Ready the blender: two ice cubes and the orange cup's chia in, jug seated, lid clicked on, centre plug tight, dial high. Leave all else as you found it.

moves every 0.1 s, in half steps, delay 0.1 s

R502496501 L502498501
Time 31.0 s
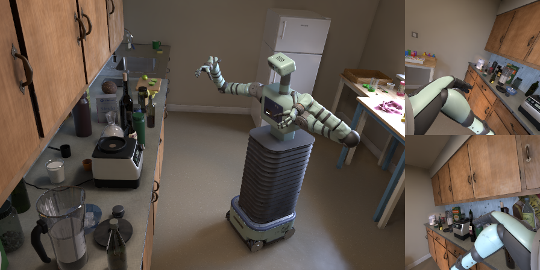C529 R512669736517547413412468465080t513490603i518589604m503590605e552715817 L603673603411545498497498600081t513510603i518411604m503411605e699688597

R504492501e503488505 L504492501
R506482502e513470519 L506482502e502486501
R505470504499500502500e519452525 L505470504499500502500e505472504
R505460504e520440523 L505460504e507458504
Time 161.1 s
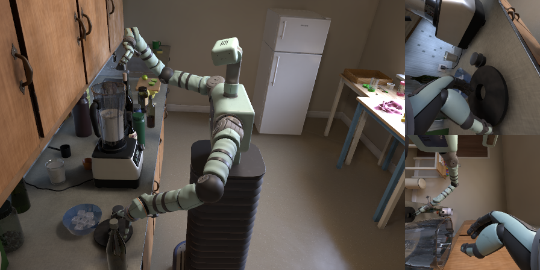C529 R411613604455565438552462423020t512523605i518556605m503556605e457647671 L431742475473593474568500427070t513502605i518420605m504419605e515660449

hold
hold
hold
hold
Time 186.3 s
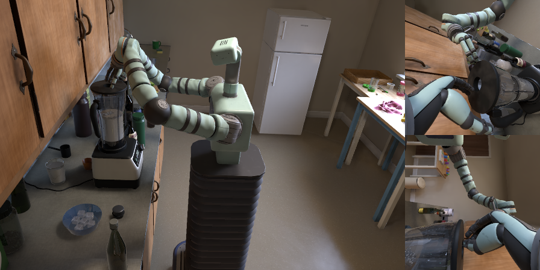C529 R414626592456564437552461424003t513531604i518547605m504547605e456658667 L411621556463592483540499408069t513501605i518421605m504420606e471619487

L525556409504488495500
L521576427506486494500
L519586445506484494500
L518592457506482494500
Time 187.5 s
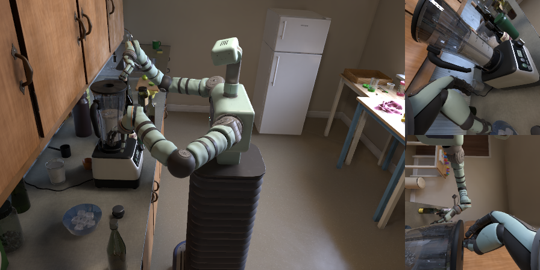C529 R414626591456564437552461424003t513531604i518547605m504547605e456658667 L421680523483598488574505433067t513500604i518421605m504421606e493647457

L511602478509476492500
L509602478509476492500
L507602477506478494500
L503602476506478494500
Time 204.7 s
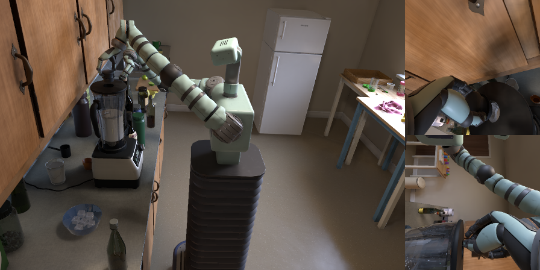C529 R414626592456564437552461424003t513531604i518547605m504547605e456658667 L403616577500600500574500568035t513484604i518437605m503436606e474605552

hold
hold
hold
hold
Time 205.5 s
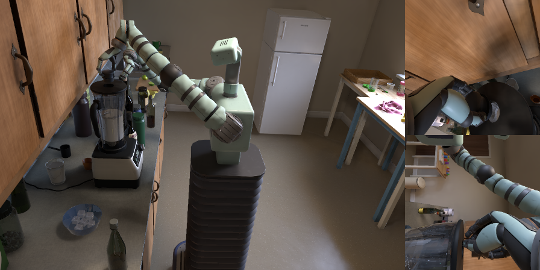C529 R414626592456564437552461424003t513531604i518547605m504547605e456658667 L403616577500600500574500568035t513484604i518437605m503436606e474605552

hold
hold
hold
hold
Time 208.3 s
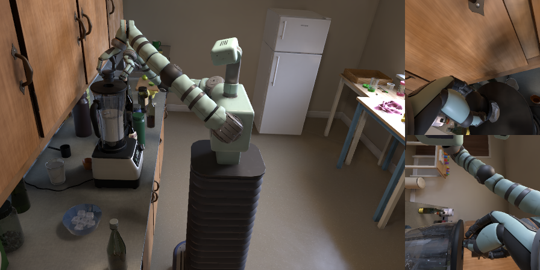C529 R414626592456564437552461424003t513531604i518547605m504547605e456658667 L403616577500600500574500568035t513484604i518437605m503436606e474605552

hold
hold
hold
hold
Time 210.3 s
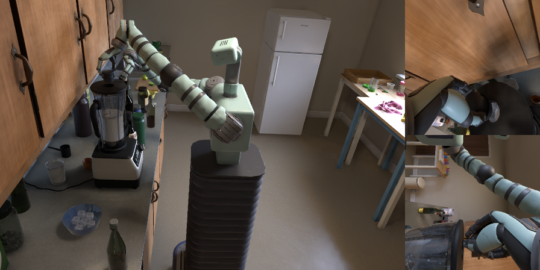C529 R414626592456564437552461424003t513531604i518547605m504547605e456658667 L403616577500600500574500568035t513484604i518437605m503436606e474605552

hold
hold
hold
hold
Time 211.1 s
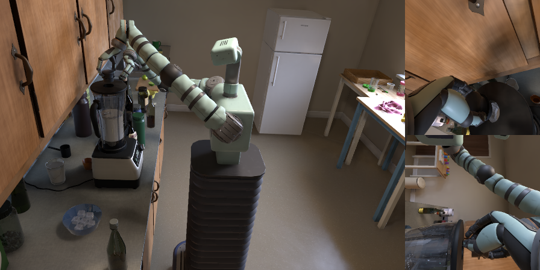C529 R414626592456564437552461424003t513531604i518547605m504547605e456658667 L403616577500600500574500568035t513484604i518437605m503436606e474605552

hold
hold
hold
hold
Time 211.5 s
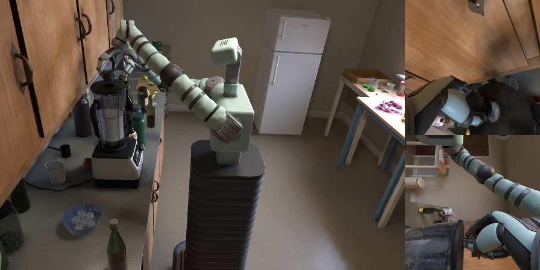C529 R414626592456564437552461424003t513531604i518547605m504547605e456658667 L403616577500600500574500568035t513484604i518437605m503436606e474605552

hold
hold
hold
hold
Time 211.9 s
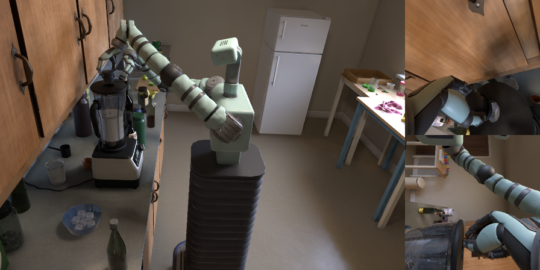C529 R414626592456564437552461424003t513531604i518547605m504547605e456658667 L403616577500600500574500568035t513484604i518437605m503436606e474605552

hold
hold
hold
hold
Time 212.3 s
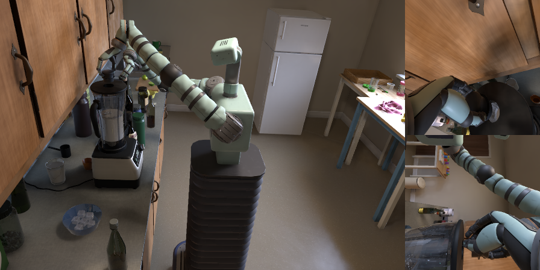C529 R414626592456564437552461424003t513531604i518547605m504547605e456658667 L403616577500600500574500568035t513484604i518437605m503436606e474605552

hold
hold
hold
hold
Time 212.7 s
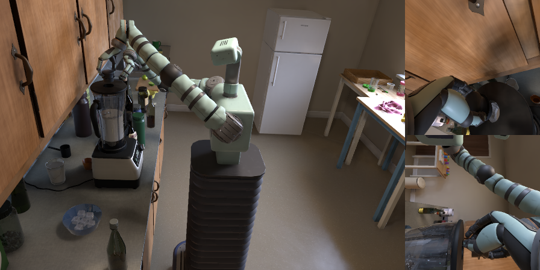C529 R414626592456564437552461424003t513531604i518547605m504547605e456658667 L403616577500600500574500568035t513484604i518437605m503436606e474605552

hold
hold
hold
hold
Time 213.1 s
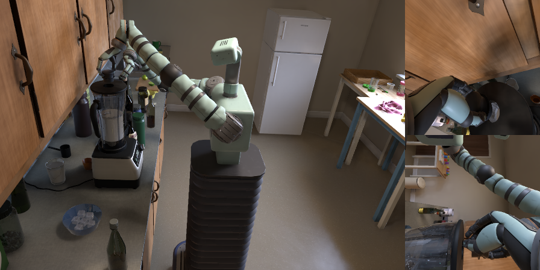C529 R414626592456564437552461424003t513531604i518547605m504547605e456658667 L403616577500600500574500568035t513484604i518437605m503436606e474605552

hold
hold
hold
hold
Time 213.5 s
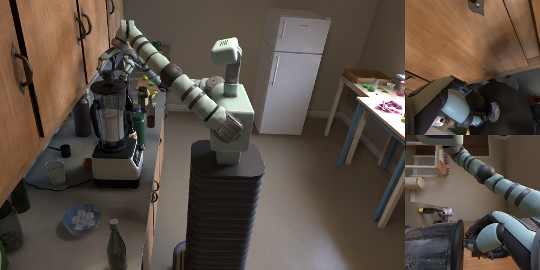C529 R414626592456564437552461424003t513531604i518547605m504547605e456658667 L403616577500600500574500568035t513484604i518437605m503436606e474605552

hold
hold
hold
hold
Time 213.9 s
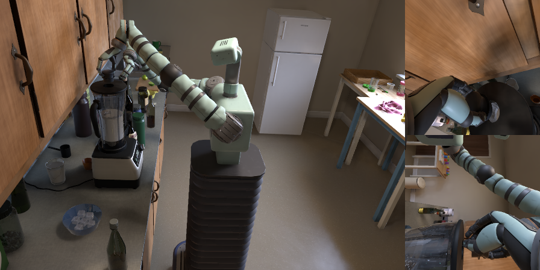C529 R414626592456564437552461424003t513531604i518547605m504547605e456658667 L403616577500600500574500568035t513484604i518437605m503436606e474605552

hold
hold
hold
hold
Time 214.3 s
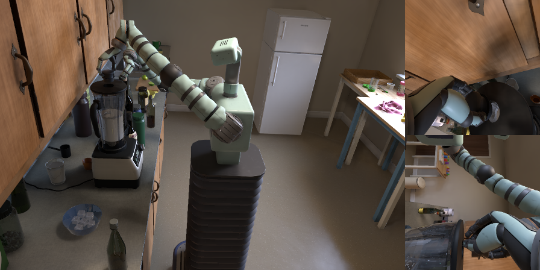C529 R414626592456564437552461424003t513531604i518547605m504547605e456658667 L403616577500600500574500568035t513484604i518437605m503436606e474605552

hold
hold
hold
hold
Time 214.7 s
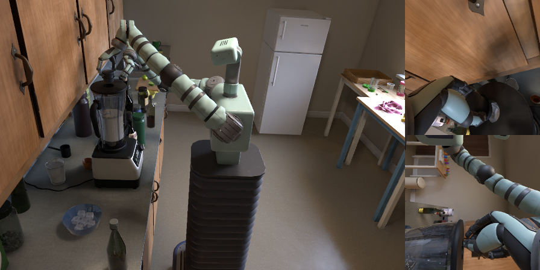C529 R414626592456564437552461424003t513531604i518547605m504547605e456658667 L403616577500600500574500568035t513484604i518437605m503436606e474605552

hold
hold
hold
hold
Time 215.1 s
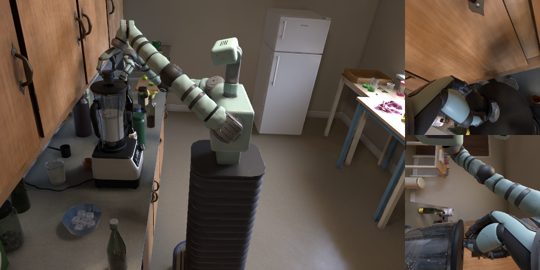C529 R414626592456564437552461424003t513531604i518547605m504547605e456658667 L403616577500600500574500568035t513484604i518437605m503436606e474605552

hold
hold
hold
hold
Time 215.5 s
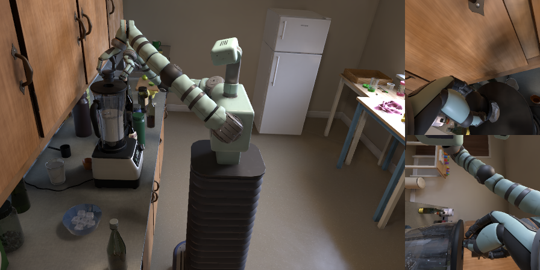C529 R414626592456564437552461424003t513531604i518547605m504547605e456658667 L403616577500600500574500568035t513484604i518437605m503436606e474605552

hold
hold
hold
hold
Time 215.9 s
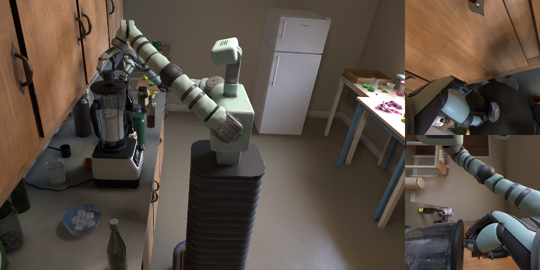C529 R414626592456564437552461424003t513531604i518547605m504547605e456658667 L403616577500600500574500568035t513484604i518437605m503436606e474605552

hold
hold
hold
hold
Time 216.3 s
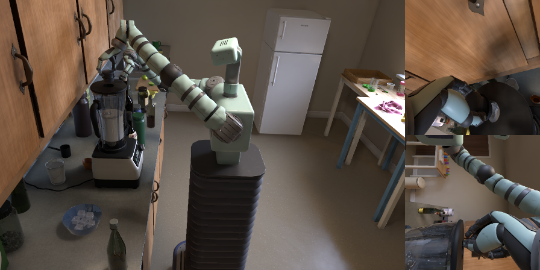C529 R414626592456564437552461424003t513531604i518547605m504547605e456658667 L403616577500600500574500568035t513484604i518437605m503436606e474605552

hold
hold
hold
hold
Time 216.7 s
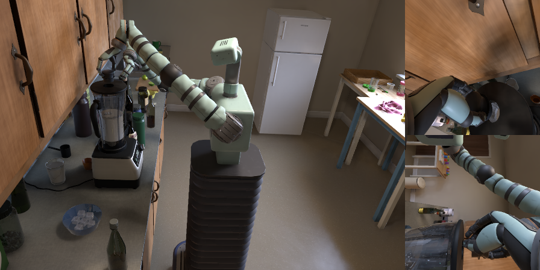C529 R414626592456564437552461424003t513531604i518547605m504547605e456658667 L403616577500600500574500568035t513484604i518437605m503436606e474605552

hold
hold
hold
hold
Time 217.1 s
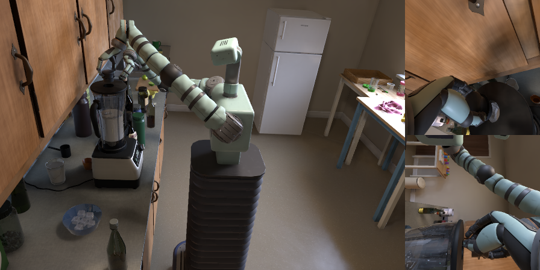C529 R414626592456564437552461424003t513531604i518547605m504547605e456658667 L403616577500600500574500568035t513484604i518437605m503436606e474605552

hold
hold
hold
hold
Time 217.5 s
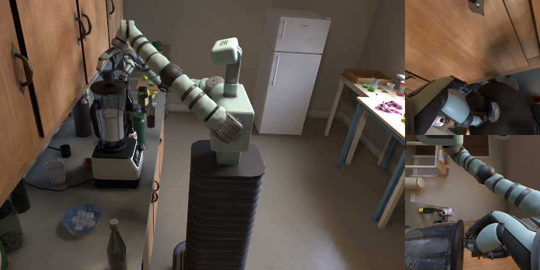C529 R414626592456564437552461424003t513531604i518547605m504547605e456658667 L403616577500600500574500568035t513484604i518437605m503436606e474605552

hold
hold
hold
hold
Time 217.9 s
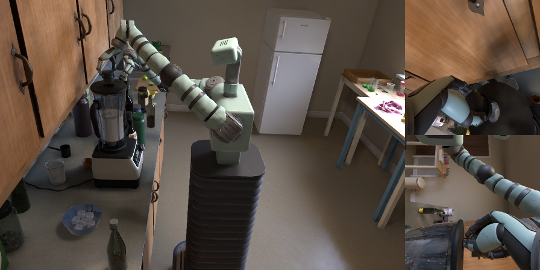C529 R414626592456564437552461424003t513531604i518547605m504547605e456658667 L403616577500600500574500568035t513484604i518437605m503436606e474605552

hold
hold
hold
hold
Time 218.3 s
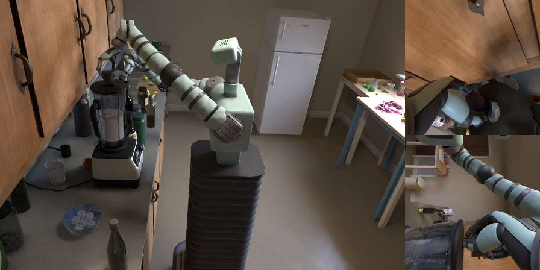C529 R414626592456564437552461424003t513531604i518547605m504547605e456658667 L403616577500600500574500568035t513484604i518437605m503436606e474605552

hold
hold
hold
R503504497 L504508499498500499500
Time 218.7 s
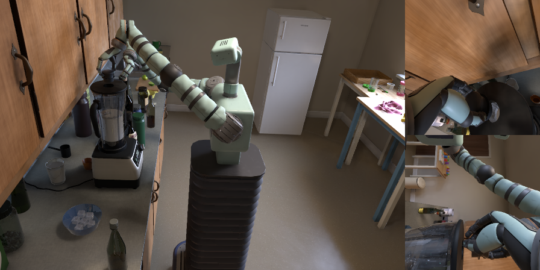C529 R414626592456564437552461424003t513531604i518547605m504547605e456658667 L403616577500600500574500568035t513484604i518437605m503436606e474605552

R501510496 L503518503496500501500
R501508496 L503520505496500501500
R501506496 L501516504496500501500
L502508501
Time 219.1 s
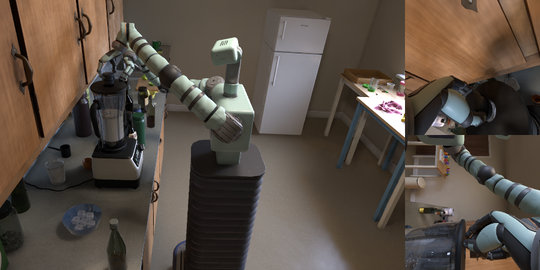C529 R414628592456564437552461424002t512532604i518547605m504547605e456660667 L402620579500600497574502568035t513484604i518437605m503436606e473607552

L505502497
R504500495t502498501 Lt499493499m501503499
hold
Rt503497501
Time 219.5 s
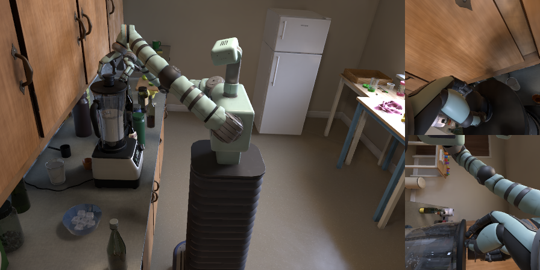C529 R414628592456564437552461424002t511533604i518547605m504547605e457660667 L402621579499600496574503568035t513484604i518437605m504436605e473607552

Rt504497501 Lt500491499
Lm500504499
Rt505497502 Lt500490499i499506500
hold
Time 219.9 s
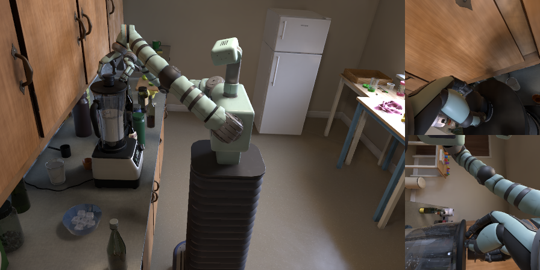C529 R414628592455564437552461424002t511533604i518547605m504547605e456660667 L402621579499600496574503568035t512484604i518437605m504436605e473607552

Rt506497502 Lt500491498
Rt506496501 Lt501493499i500505499m500503499
Lt501495499i500504499
Rt506495501 Lt501496499i500503499m500502499
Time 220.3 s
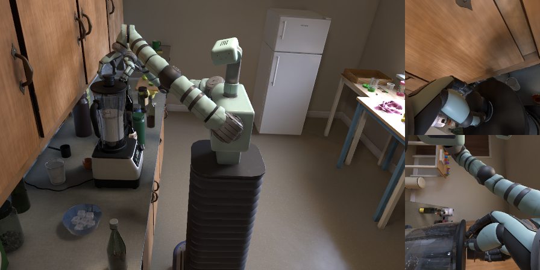C529 R414628592455564437552461424002t511533604i518547605m504547605e456660667 L402621579499600496574503568035t513484604i518437606m504436605e473607552

Rt507495501
Lt500491499i500505500m500503500
Lt501486498i500508499m500504499
Lt501483497i499510498m500506499
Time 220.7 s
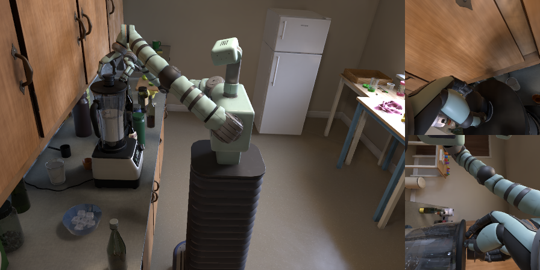C529 R414628592455564437552461424002t511532604i518547605m504547605e456660667 L402621579499600496574503568035t513484604i518437606m504436605e473607552

R501502496t508495501 Lt501486497i499509498
Lt500490498i499507499m500505499
Rt508495502 Lt500492499i500505499m500503499
Rt508495502 Lt500493499
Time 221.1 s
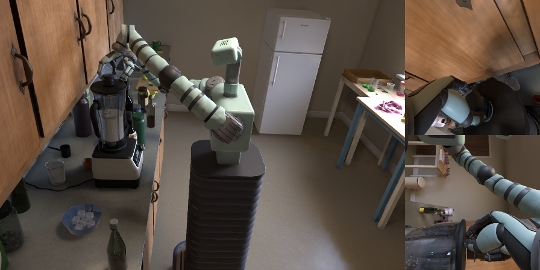C529 R414628592455564437552461424002t512532604i518547605m504547605e456660667 L402621579499600496574503568035t513484604i517437605m503436605e473607552

Li500504499
Rt509494502 Li499505499
Lt500490498i499506499m501504499
Lt501489498i500507499
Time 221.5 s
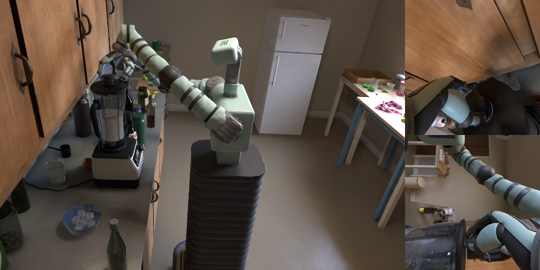C529 R414628592455564437552461424002t512532604i518547605m504547605e456660667 L402621579499600496574503568035t513484604i517437605m503436605e473607552

hold
Rt509494501 Lt501488498i500508499
Lm500505499
Rt510494501 Lt500489498
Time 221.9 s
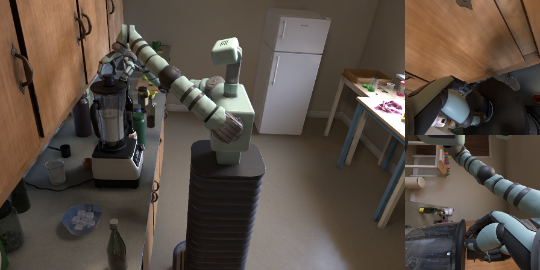C529 R414627592455564437552461424002t512532604i518547605m504547605e456660667 L402621579499600496574503568035t513484604i518437605m504436605e473607552

Li499507499m500504499
Lt501490498
Rt510493501 Li499506499
hold
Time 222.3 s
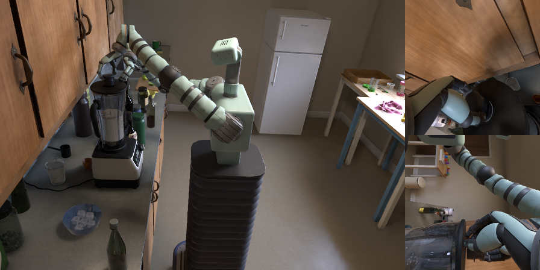C529 R414627592455564437552461424002t512532604i518547605m504547605e456660667 L402621579499600496574503568035t513484604i517437605m504436605e473607552

hold
Rt510493502 Lt500489498i500507499
Lt500488498
hold
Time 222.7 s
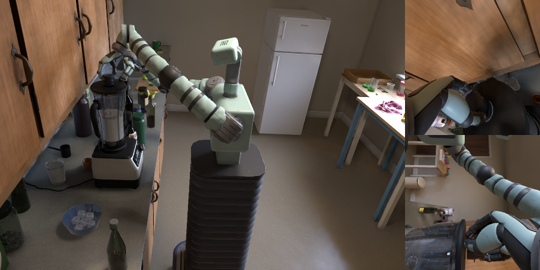C529 R414627592455564437552461424003t512531604i518547605m504547605e456660667 L402621579499600496574503568035t513484604i518437605m504436605e473607552

Rt511494502 Lt500489498
hold
hold
hold
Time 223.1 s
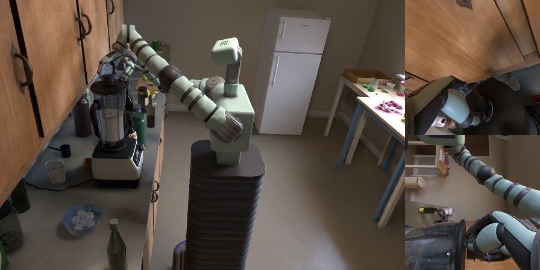C529 R414627592455564437552461424003t512532605i518547605m504547605e456660667 L402621579499600496574503568035t513484604i518437605m504436605e473607552

hold
Rt511493501
hold
hold
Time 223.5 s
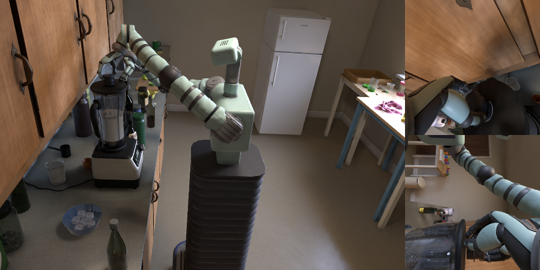C529 R414627592455564437552461424003t512532604i518547605m504547605e456660667 L402621579499600496574503568035t513484604i518437605m504436605e473607552

Lt501490498
hold
hold
hold
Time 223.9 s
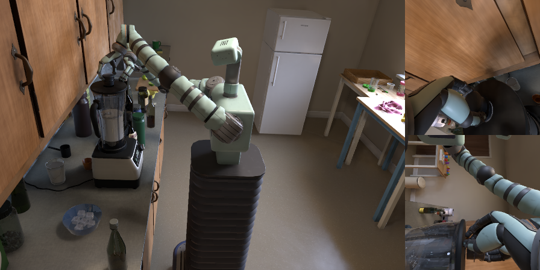C529 R414627592455564437552461424003t512532604i518547605m504547605e456660667 L402621579499600496574503568035t513484604i518437605m504436605e473607552

Rt511493501 Lt501488498i499508499m500505499
hold
Rt511493502
hold
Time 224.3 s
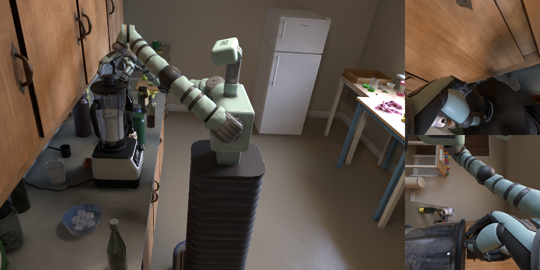C529 R414627592455564437552461424003t512531604i518547605m504547605e456660667 L402621579499600496574503568035t513484604i517437605m503436605e473607552

Lt501490499i500507499m501504499
hold
Lt500491499i500506499
Rt512493501 Li499505499m500503499
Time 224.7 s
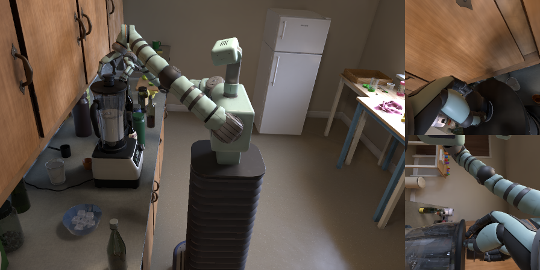C529 R414627592455564437552461424003t512532605i518547605m504547605e456660667 L402621579499600496574503568035t513484604i518437605m504436605e473607552

Lt500493499
L504498495i499504499
L504498493
L504500493t500491498i500506499
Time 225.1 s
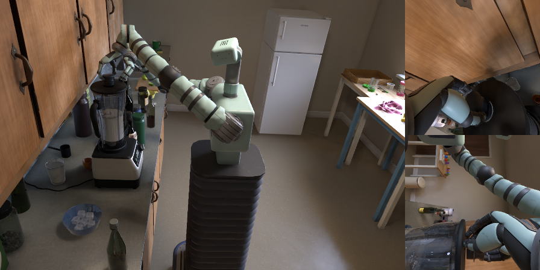C529 R414627592455564437552461424003t513532604i518547605m504547605e456660667 L402621579499600496574503568035t513484604i517437605m504436605e473607551

Rt511493501 L506502495t500489498i500507499m501504499
L506504495t501488498i500508499
L504506495t501487498i500509499m500505499
Rt510493502 L503510497
